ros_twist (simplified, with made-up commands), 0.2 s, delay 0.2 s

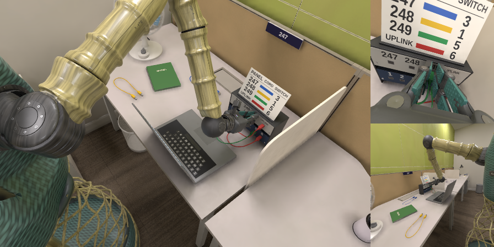R 519 -715 136, 69 -61 -40, -66 -75 1, 13. Base. Camera -178 -601 895, 61 15 -78, 25 -97 1

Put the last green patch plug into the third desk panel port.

twist: {linear: {x: -0.004, y: -0.002, z: 0.000}, angular: {x: 0.00, y: 0.01, z: -0.01}}
gripper: {position: 0.028}
cmd_vel: {linear: {x: 0.000, y: 0.000}, angular: {z: 0.00}}
